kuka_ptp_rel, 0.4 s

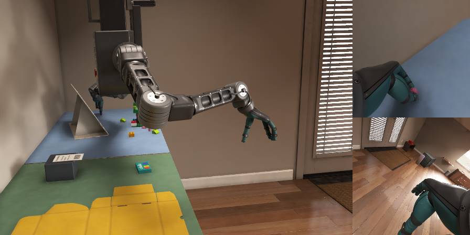R joints 0 65 -6 114 48 -61 28, 506 -407 927, 0 0 -100, 100 0 0, 96, tips 15 -12 123, 21 106 124, 4 106 125, -13 107 122. L joints 12 43 125 57 -6 -55 -45, -56 919 803, 1 8 -100, -12 -99 -8, 7, tips 15 -30 125, 15 -60 126, 6 -43 74, -10 -40 66. Torso joints 455. Base. Camera -126 -1587 1334, 24 94 -23, 97 -25 -3

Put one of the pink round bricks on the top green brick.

L: GRIP(0.0)
L: SET_thumb({thumb_x 0.7, thumb_y -7.9, thumb_z -2.2})
L: SET_index({index_x 1.5, index_y 7.6, index_z -2.8})
L: SET_middle({middle_x -0.1, middle_y 0.8, middle_z -1.5})
L: SET_ring({ring_x 0.0, ring_y 0.0, ring_z -2.2})
